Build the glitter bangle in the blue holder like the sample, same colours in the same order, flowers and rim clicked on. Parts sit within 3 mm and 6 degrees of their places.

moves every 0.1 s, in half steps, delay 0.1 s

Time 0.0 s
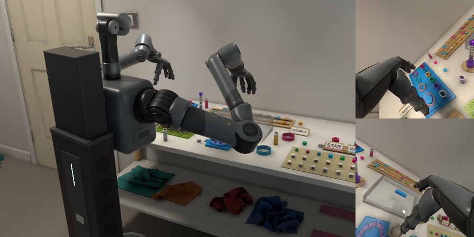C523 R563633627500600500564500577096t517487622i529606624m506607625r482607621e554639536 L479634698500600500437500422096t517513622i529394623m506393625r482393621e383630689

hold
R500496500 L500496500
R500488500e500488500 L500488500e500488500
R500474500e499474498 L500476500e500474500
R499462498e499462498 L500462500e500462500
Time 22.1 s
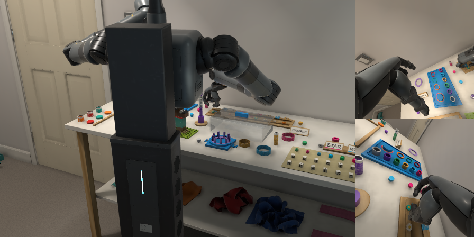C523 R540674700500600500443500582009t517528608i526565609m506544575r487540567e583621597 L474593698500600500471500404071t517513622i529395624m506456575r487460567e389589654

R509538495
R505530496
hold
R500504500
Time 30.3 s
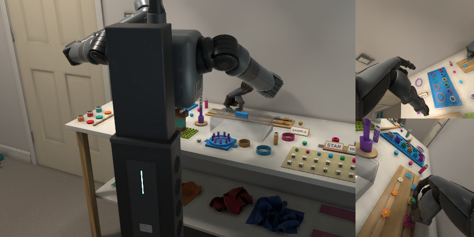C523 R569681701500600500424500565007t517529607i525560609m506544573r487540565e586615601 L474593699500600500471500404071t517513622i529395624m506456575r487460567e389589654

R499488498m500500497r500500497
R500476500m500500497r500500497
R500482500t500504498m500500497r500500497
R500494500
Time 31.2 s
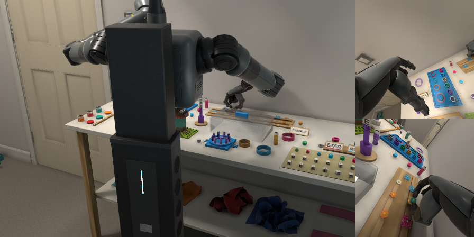C523 R568678700500600500424500565006t517529608i525560610m506544566r487541559e587614600 L474593699500600500471500404071t517513622i529395624m506456575r487460567e389589654

R510450478494516521500 L577484492514518491500i499515501
R511450469492520526500 L597494487517522488500t500490500i499511499
R513450464490520528500 L606502484517526488500t500489500i499510500
R511450463491520530500 L606506482519526487500t500490500i499512500
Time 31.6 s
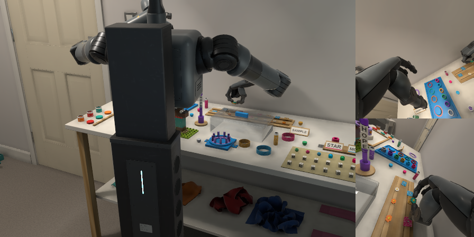C523 R569668696485599496432492573006t517529608i525560610m506544566r487541558e592612595 L489590697507599509460511409050t517501624i527413625m506456575r487460567e397590659

R510454461490520528500 L603512479518524486500t500488500i499512500
R508454461490520528500 L599516474518524486500t500490500i499512500
R508454461490520528500 L599518469518526486500t500491500i499512500
R510454459490520528500 L598520464518526486500t500492500i500505500
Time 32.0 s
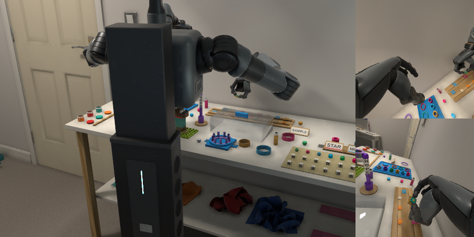C523 R571657688464593494447484584006t517529608i525560610m506544566r487541558e597611584 L512593694519596520445527421029t517488624i526427625m506456575r487460567e409594663

R510454459491520530500 L596524458518524486500t500492500i500505500
R510456459491520530500 L592526453518524486500t500490500i500502500e544528500
R509456457490520528500e515488443 L588528448517526486500t500499499i500505499
R507456458490520528500 L582528443517526486500t500495499i499507498m500500497r500500497
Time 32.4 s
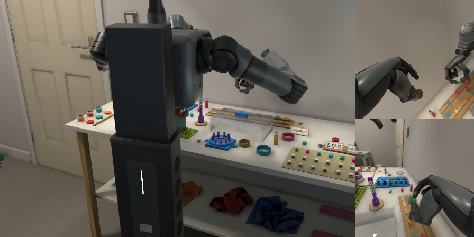C523 R572646679444582496465481592006t517529608i525560610m506544566r487541558e601611572 L534597685532590528435543437016t517478624i525435625m506456575r487460567e419600664

R505456458490520528500 L578532437518526486500t500496500i500499500m500500499r500501500
R505456458490520528500 L574534431518524486500t500497500i500501500r500500501
R505456458491520530500 L571538428517526486500t500495499i500503499m500500498r500499498
R505456456491520530500 L565540430517526486500t499500500i500499500m500500501r500499500e532538477
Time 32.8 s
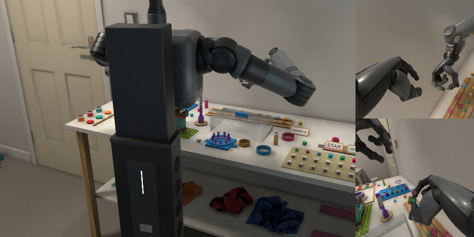C523 R573635669426567502487482597006t517529608i525560610m506544566r487541558e603607555 L554605670548581533429558459009t517473623i525438624m506456574r487460566e431611660

R500460462492518526500 L553540445515520489500t499500500i500496501r500500501e524532477
R497466472494514521500 L540534462511516490500e518528479
R497482484496508512500 L521520480
L505508496
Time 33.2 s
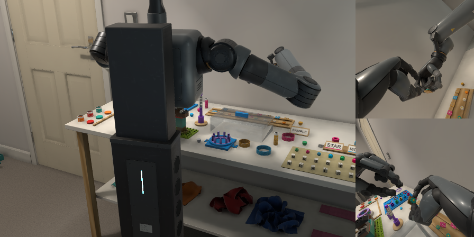C523 R573627662416554509501486599006t517529608i525560610m506544566r487541558e602605546 L565612660558574533429566475009t516472623i525436625m506456574r487460567e435616657

R498500501
L499500503
hold
hold
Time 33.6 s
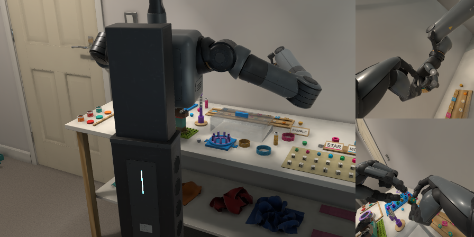C523 R573626662416553509502487599006t517529608i525560610m506544566r487541558e602604545 L566613659559574533430567476010t516472623i525435625m506456575r487460567e435617656

hold
hold
L506512504498500501500
L509526508496498499500
